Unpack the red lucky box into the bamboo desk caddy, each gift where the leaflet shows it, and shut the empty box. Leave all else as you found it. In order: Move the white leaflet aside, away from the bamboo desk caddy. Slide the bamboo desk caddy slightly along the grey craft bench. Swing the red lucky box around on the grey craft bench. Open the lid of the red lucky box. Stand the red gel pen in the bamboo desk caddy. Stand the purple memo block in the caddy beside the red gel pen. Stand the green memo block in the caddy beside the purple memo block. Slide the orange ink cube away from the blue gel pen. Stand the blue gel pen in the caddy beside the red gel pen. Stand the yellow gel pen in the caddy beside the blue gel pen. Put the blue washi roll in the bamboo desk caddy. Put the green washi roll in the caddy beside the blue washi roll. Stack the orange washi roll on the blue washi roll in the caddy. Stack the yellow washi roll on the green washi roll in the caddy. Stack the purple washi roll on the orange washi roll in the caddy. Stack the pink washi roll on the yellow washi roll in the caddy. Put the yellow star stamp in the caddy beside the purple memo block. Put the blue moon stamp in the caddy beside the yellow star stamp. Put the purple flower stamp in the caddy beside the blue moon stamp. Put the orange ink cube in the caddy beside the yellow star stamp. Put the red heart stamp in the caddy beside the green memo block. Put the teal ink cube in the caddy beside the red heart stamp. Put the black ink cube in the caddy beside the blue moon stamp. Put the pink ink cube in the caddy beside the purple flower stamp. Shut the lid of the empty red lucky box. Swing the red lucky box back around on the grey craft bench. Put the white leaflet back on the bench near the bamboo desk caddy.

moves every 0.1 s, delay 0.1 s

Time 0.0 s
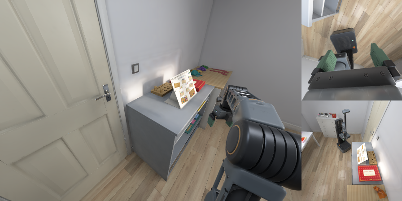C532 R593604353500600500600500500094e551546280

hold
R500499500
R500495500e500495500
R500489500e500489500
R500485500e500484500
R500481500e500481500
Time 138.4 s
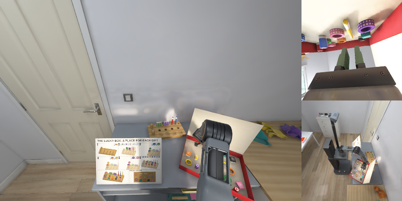C532 R619684357569565467543500590018e565586324

R500526499
R500521499
R500515500
R500507501
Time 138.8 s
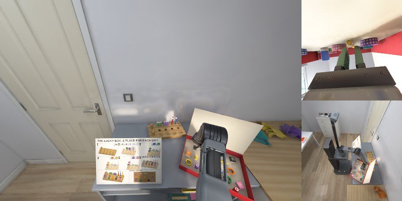C532 R619695356569564466544501590018e567595327

hold
hold
R500500499500500500495
hold
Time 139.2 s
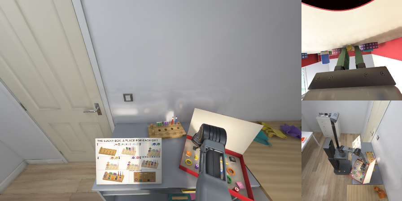C532 R619696357569564466543501590018e567595327

R500500500
hold
R500500500500500500496
R500500500
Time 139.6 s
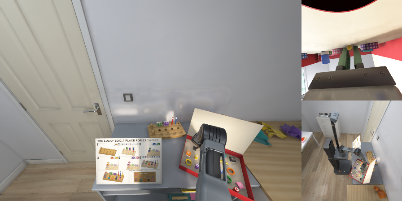C532 R619696357569564466543501590011e567595327

R500500500500500500497
hold
R500500500500500500497
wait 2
R500490500
R500479500
R500467500
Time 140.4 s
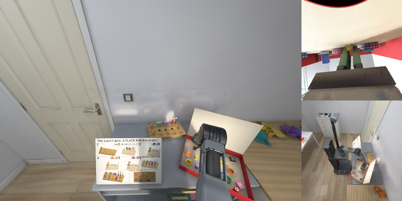C532 R619695356569564466543501590010e566594326

R499462501501500500500
R494464505506501501500
R487471510512503502500
R481479517518506503500
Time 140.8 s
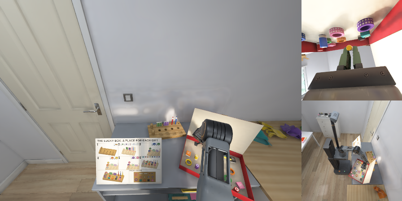C532 R617679358568567470544495590010e563580320

R476484521523508505500
R472487523525509506500
R470488523525509507500
R468489524524510507500
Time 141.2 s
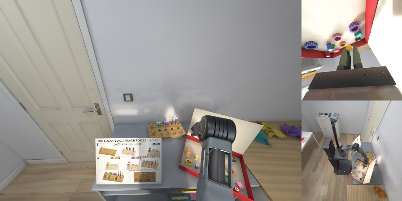C532 R606672367560579488556470578010e557571316

R467488525523511508500
R464488525523511509500
R462488525522512510500
R461487527521513511500
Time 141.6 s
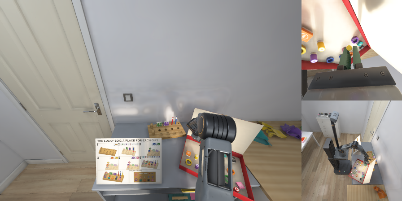C532 R593668376551586505569456557010e553567313

R461487529521514512500
R463488533520514512500
R465489537519514513500
R469491543518515514500
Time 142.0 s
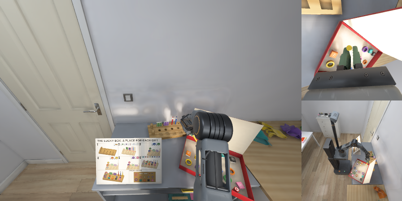C532 R577662389539589523585455527010e547564312

R475492548518515514500
R483494554518515513500
R491497558517515512500
R498501560517514512500
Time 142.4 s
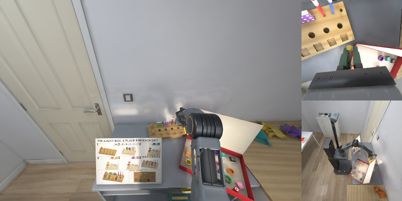C532 R566658409529587539595471496010e545570318

R504504559517513512500
R510509552516511511500
R513515543514510509500
R511518528510507505500
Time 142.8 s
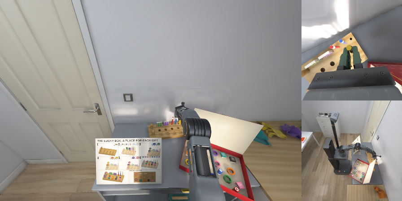C532 R566660433523581554596492472010e547587328

R507517515505503502500
R504511505
R502505501501500500500
R501501500
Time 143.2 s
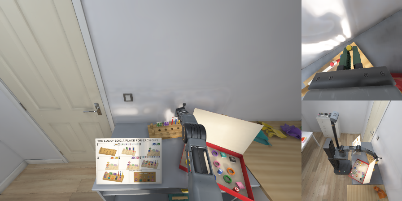C532 R569667442523577560594500465010e548599333

hold
hold
R501504501
R501508501501500501500
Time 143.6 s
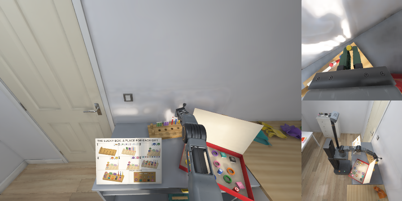C532 R569667442523577560594500465010e548599333

R501511501
R501511501
R500512500
R500514500
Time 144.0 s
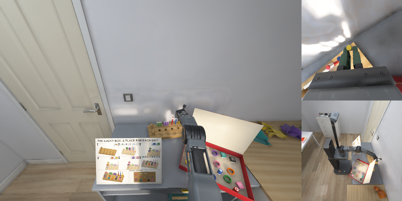C532 R569672442522576561594501465010e549602334

R500513500
R500510500
R500506500
hold
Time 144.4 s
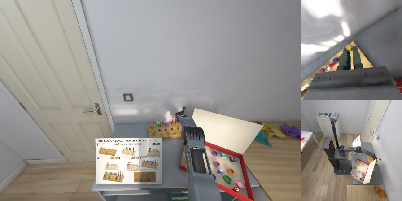C532 R569676442522576561594501465010e549605334

hold
R500501500499500500507
hold
hold
hold
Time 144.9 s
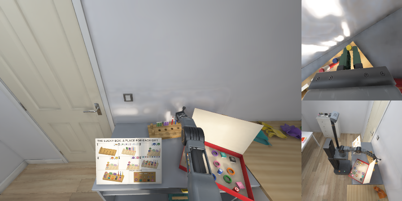C532 R569676442522577560594501465010e549605334

hold
hold
hold
hold
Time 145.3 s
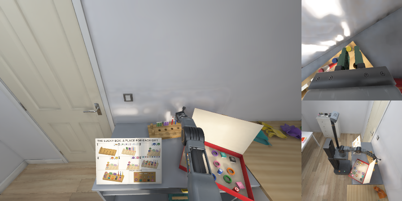C532 R569677442522577560594501465017e549606334

R499490497
R497481493
R494474487499500500500
R492476479496500500500
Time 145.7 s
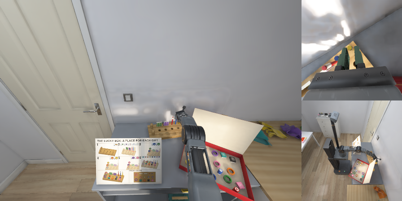C532 R569673441522577560594501465017e549601333

R489483465490499500500
R488494451485499500538
R491503441482499500500
R496508437481500500500
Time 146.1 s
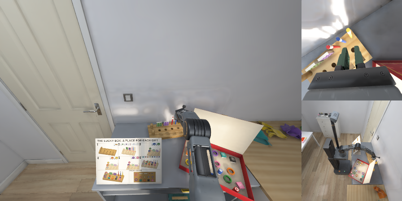C532 R565666427522584551594496466017e546584327

R503510435481501500500
R509512435482502500500
R515513437483503501500
R521512439484504502500
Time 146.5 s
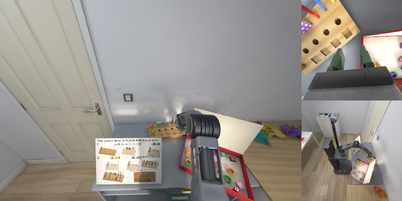C532 R565669399522594527594487468048e546571319

R524511440486505503500
R526511441487506504500
R527511441488506504500
R528510442488506505500
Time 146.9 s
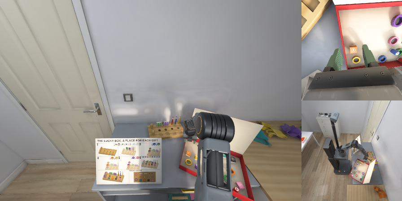C532 R576674371519598504592484464055e554564311

R528508442489507506500
R528508443491506507500
R527506443492505509500
R525506443493504510500
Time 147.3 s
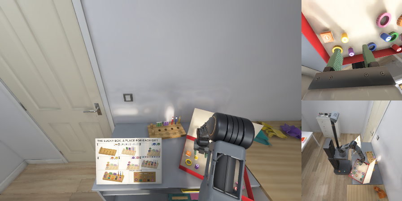C532 R587678349511599490590486458055e560562306

R523508448496503510500
R520512456498502510500
R513516471499501507500
R507517486500500503500
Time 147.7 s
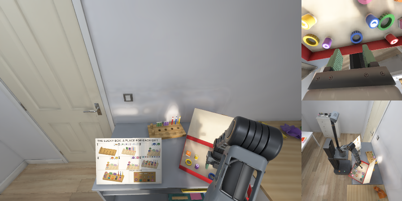C532 R597681328495599484589497455055e570561298

R502511495500500501500
R501504499
hold
hold
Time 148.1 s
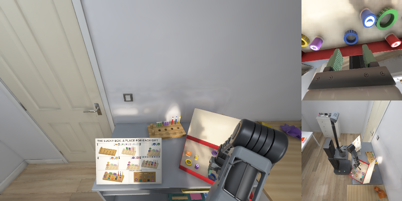C532 R598686324492598484589500455055e574564299

R500509500
R501518500
R501524500500499500500
R500524500
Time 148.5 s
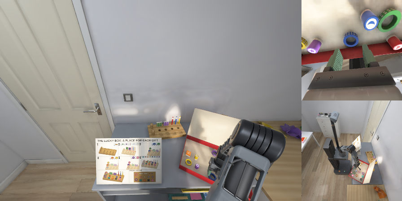C532 R598690324492598484589500455055e576566301

R499520500
R500513500
R500507500
R500502500
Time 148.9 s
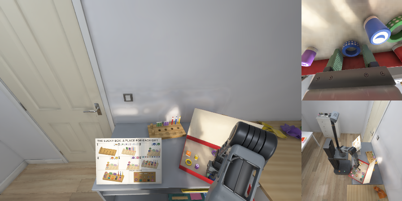C532 R598698324492598484590500456055e579572304

hold
R500500500501500500495
R500500500
hold
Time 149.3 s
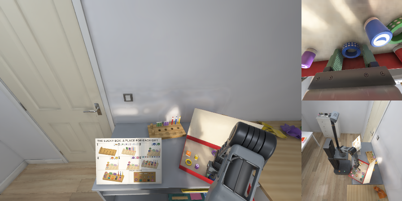C532 R598699324492598485590500455055e580572305

hold
R500500500500500500495
hold
R500500500500500500495
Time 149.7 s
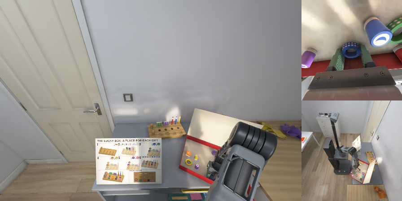C532 R598699324492599485589501455045e580572304

hold
R500500500500500500495
hold
R500500500500500500495
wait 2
R500490500
R500479500
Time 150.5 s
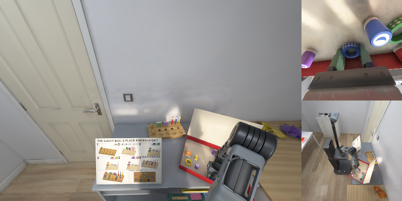C532 R598699324492599485589501455043e580572304

R500468500
R499463501499501500500
R493466507499503500500
R486473514498505500500
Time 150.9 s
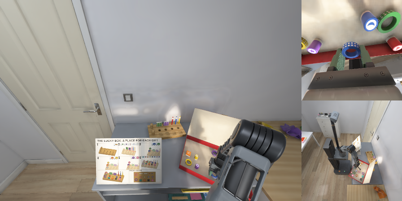C532 R598687324492599485589500455043e575564299

R476479525497510500500
R467484535497513500500
R461488539497515500500
R458491539497516500500
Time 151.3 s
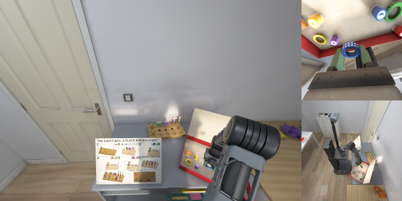C532 R587676336490598482581497441043e564560301

R456493538497515499500
R455495538498515499500
R455495539499515499500
R455495538499515499500
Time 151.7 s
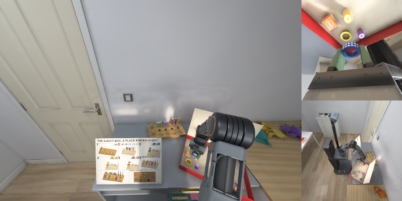C532 R570673350488597480568493427043e557561307

R454495538499515499500
R454496539500514499500
R455497539501514500500
R455497539502515500500
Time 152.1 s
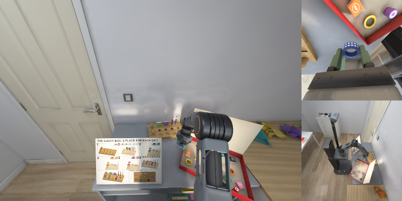C532 R548671369486597482548490413043e546567315

R455497539502515499500
R455497539502515499500
R455498540503515499500
R455499539504516500500
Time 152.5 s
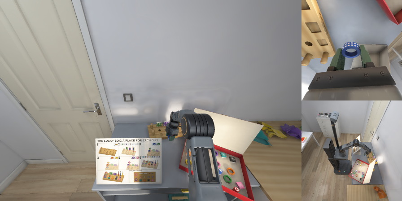C532 R529669385485598487528492404043e537574321

R454500538504517500500
R454502537504517500500
R457508534504516500500
R462513528504514501500
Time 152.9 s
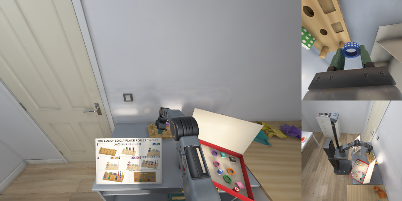C532 R509669401484599496504496400043e528586328

R475516518503510501500
R487516510502506501500
R496511505
hold
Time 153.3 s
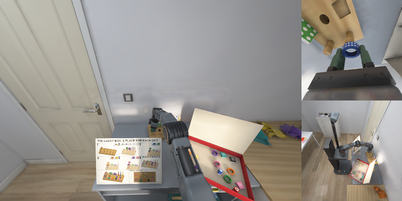C532 R500676407483598501491499400043e524594330

hold
hold
R500503501500500499500
R499506501
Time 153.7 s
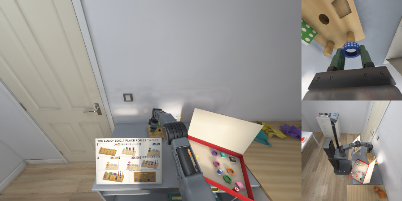C532 R500676408483599501491500400043e524594331

R499509501500500499500
R500511500
R500514500
R500518500
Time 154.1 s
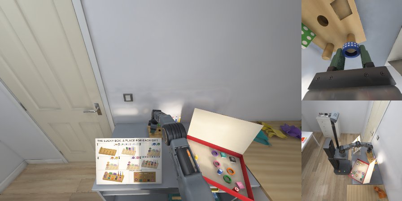C532 R499680408484599501491500400043e524596331

R500522500
R500523500
R500520500
R500514500
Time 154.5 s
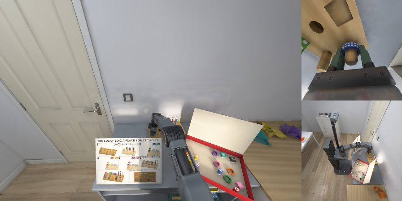C532 R499690408484599501491500400043e523603333

R500507500
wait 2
R500501500500500500510
R500500500500500500508
hold
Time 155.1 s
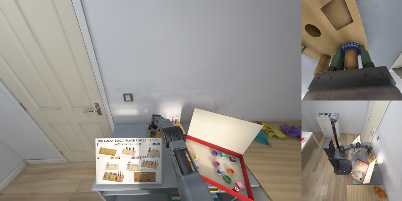C532 R499692408484599501491500400043e523604333

hold
R500500500
hold
hold
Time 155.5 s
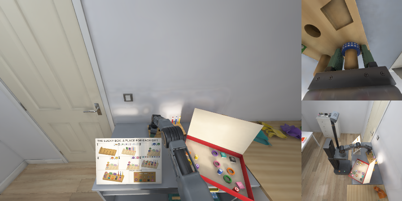C532 R499692408484599501491500400051e523604333

hold
R500491500
R501480500
R507468499501500501500
R514461497501500502500
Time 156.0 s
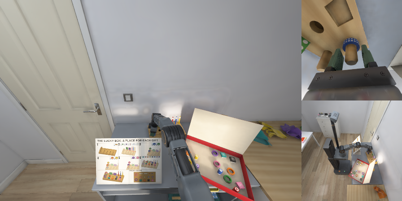C532 R500685408483599502491500400051e524598332

R526458493502501503500
R536460489502501504500
R544466484502501504500
R548474480501502504500
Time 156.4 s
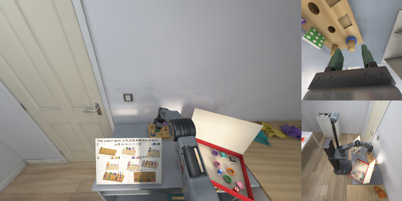C532 R512669404479598505489503401051e530585327

R550484476499503503500
R551491473497503503500
R551498470496503503500
R550503468496503503500
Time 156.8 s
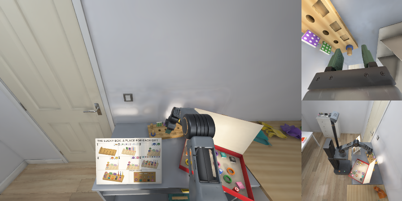C532 R534663394474596505485501401051e541572320

R548507466495504503500
R548509465494504503500
R547510464494504503500
R545511463495504504500
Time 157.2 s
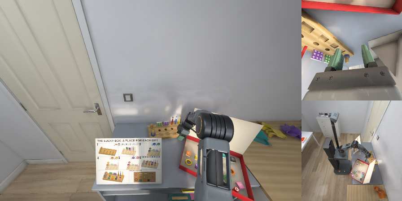C532 R557666377469595499479492403051e554567313

R544512462496505505500
R544511462496505505500
R543511462497505505500
R543510462499505505500
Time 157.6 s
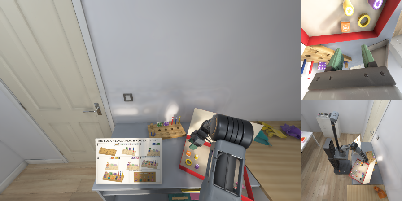C532 R573670363462592497474486405051e563566309

R543509462500505505500
R544508463502505505500
R545509464504506504500
R545508464505506503500
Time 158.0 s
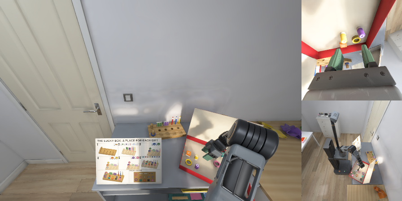C532 R592674347455589503467486407051e575567303

R545508464506506502500
R544509465507506500500
R540512467507505499500
R534514471506504499500
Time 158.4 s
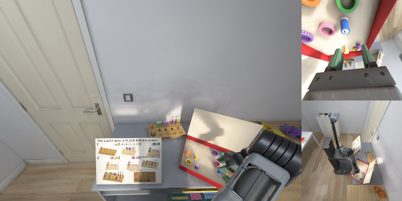C532 R613678330454587517458496409051e590571291

R524516480504503499500
R514515490502502499500
R505510496
R501503499500500499500
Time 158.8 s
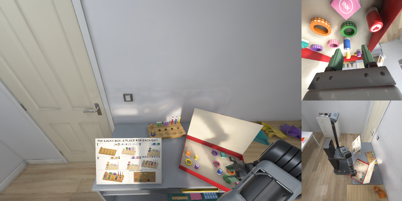C532 R620684325455586522455500411051e595575288

hold
hold
R500509501
R501518500
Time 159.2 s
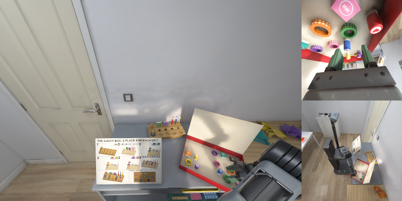C532 R620686325455587522455500410051e596576288

R501524500
R501524500
R500520500
R500514500
